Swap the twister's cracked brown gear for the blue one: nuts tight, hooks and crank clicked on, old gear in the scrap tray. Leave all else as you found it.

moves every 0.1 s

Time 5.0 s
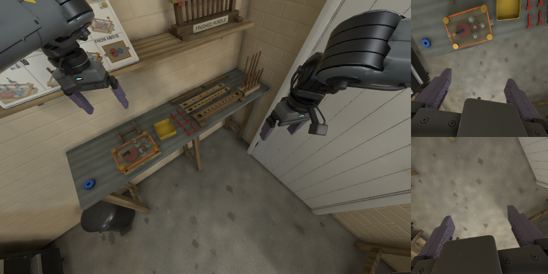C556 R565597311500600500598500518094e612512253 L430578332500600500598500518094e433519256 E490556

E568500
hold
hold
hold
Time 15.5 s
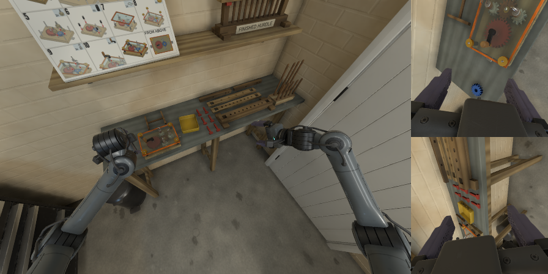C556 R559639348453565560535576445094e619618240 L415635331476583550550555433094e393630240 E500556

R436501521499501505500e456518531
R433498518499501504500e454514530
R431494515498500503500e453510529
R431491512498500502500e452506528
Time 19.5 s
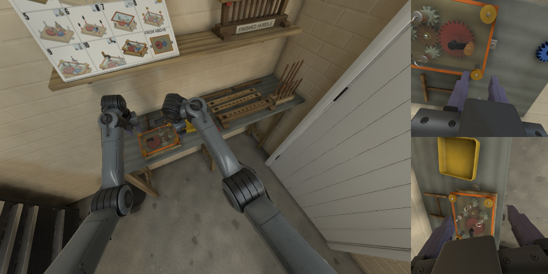C556 R465636353485594531555533424094e526601271 L407650357498600506406500465035e425623267 E500556

L495500520492534498500e491453529
L497499511495520499500
L499499503
hold
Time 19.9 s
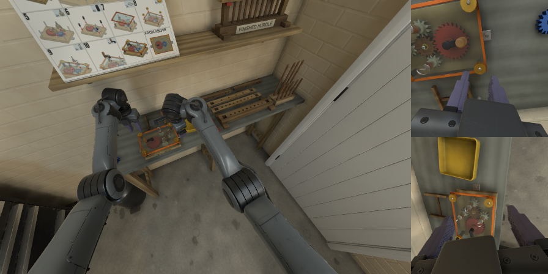C556 R465636353485594531555533424094e526601271 L406650361500600499401499489035e423609275 E500556

hold
hold
hold
L499510501
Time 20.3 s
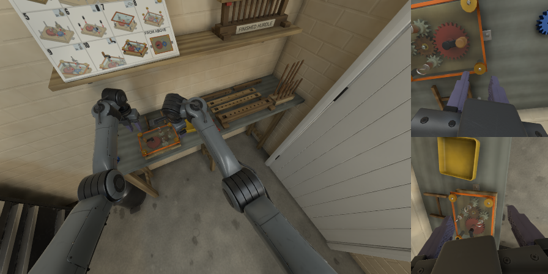C556 R465636353485594531555533424094e526601271 L406651361500600500401500489035e423609275 E500556

L498520501
L498525500e493499499
L499525500e493497500
L500520501e495497500
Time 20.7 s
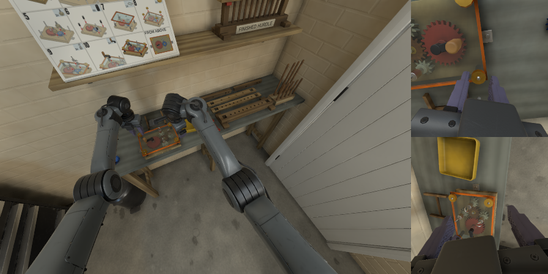C556 R465636353485594531555533424094e526601271 L406661361499600500401499489035e420609274 E500556

L501515500501500499480e496498500
L500508500e498500500
L499502500500500500500e500501500
L500500500
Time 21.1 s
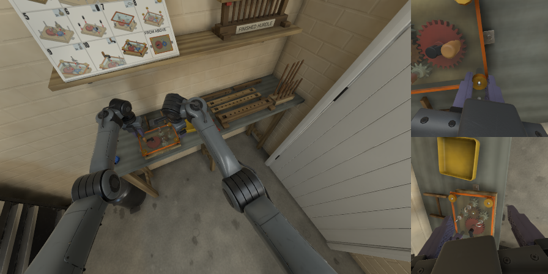C556 R465636353485594531555533424094e526601271 L406664362500600500401500489024e419608274 E500556

hold
hold
L499500500500496500500
L500500500500475500500e501501499
L500500500500453500500
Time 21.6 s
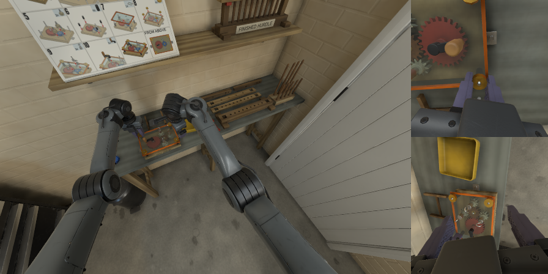C556 R465636353485594531556533424094e526601271 L406664362500600500404500474024e420609274 E500556

L500500500500443500500
L500500500500442500500
L500500500500443500500
L500500500500443500500
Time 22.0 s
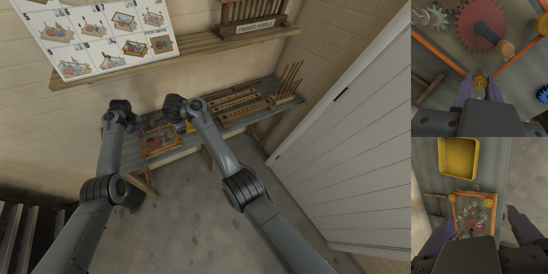C556 R465636353485594531555533424094e526601271 L406664361500600500458500409024e423613273 E500556

L500500500500442500500
L500500501499442500500
L500500501499443500500
L500500501500443500500
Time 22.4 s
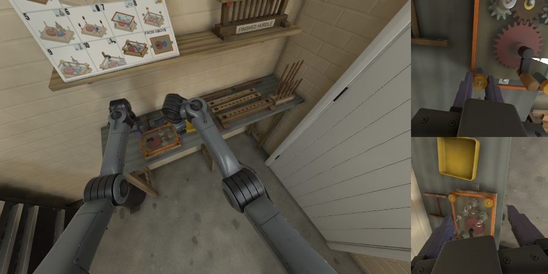C556 R465636352485594531555533424094e526601271 L406664361500600500544500410024e425613273 E500556

L500500501500442500500e507490507
L500500501500442500500
L500500501500442500500
L500499501500443500500
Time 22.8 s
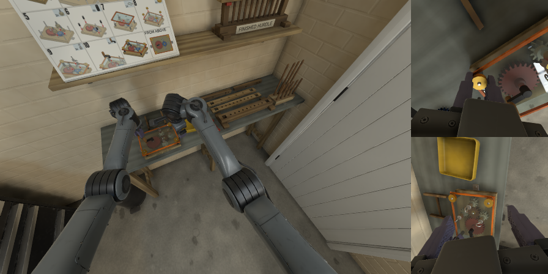C556 R465636353485594531555533424094e526601271 L406664361500600500597500477024e427608276 E500556

L500499501500443501500e507475512
L499499501500442501500
L499499501500442500500
L499499501500443500500
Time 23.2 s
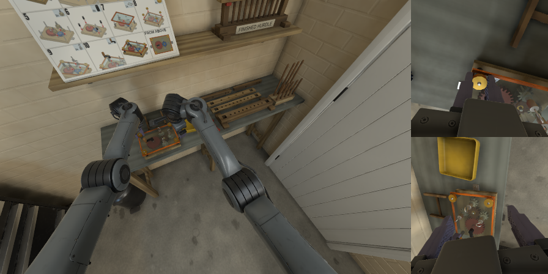C556 R465636353485594531555533424094e526601271 L406664361500600500579500561024e430598281 E500556

L499499501500442500500
L499499501500442500500e500493502
L499499501500443500500
L499499501500443500500e500500500
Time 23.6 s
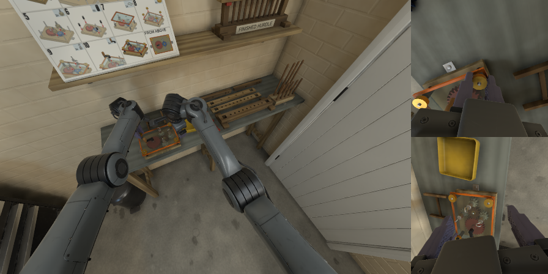C556 R465636353486594531555533424094e526601271 L406664361500600500504500600024e430593282 E500556

L499499501499442500500
L499499501499442500500e499500500
L499499501500442500500
L499499500500442501500e501503499
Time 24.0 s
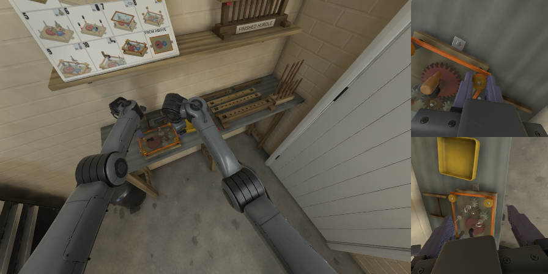C556 R465636352486594530555533424094e526601271 L406664362500600500425500566024e430592282 E500556

L499499500500442501500
L499499500500442500500e500500500
L499499500500442500500e500500500
L499499500500445500511e501503499
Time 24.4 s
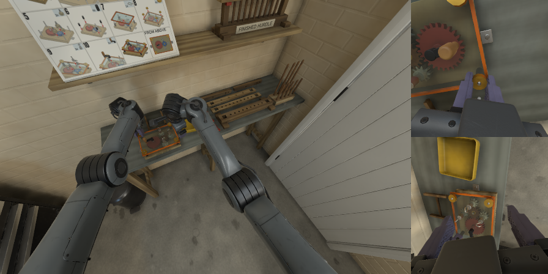C556 R465636353486594531555533424094e526601271 L406664361500600500401500484024e430593282 E500556

L500499500500462500500
L500499500500480500500
L500499500500492500500
hold
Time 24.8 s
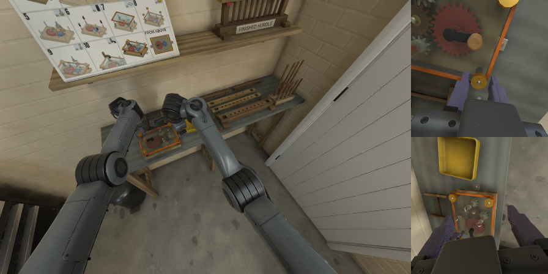C556 R465636353485594531555533424094e526601271 L406664361500600500415500448035e430593282 E500556

hold
hold
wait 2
L500500500500524500500
L500500500500549500500e499514496
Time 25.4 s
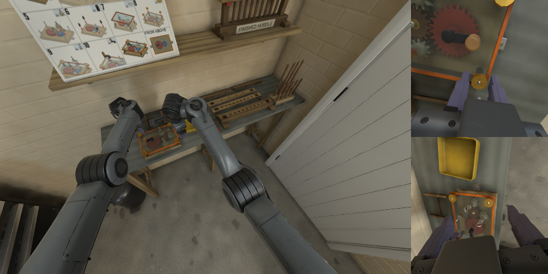C556 R465636353485594531555533424094e526601271 L406664362500600500408500461035e430594282 E500556

L499501500500557500500
L500501500500558500500
L500500500500558500500e496523491
L500500500500558500500
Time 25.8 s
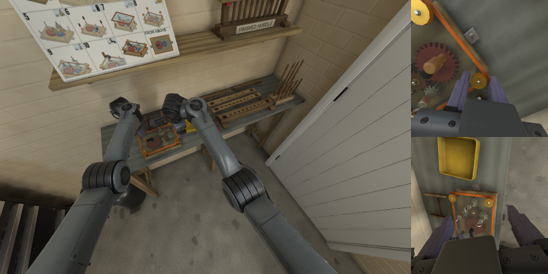C556 R465636353485594531555533424094e526601271 L406664362500600500411500546035e429602279 E500556

L500501500500558500500
L500500500500558500500
L500500500500557499500
L500500500500557499500
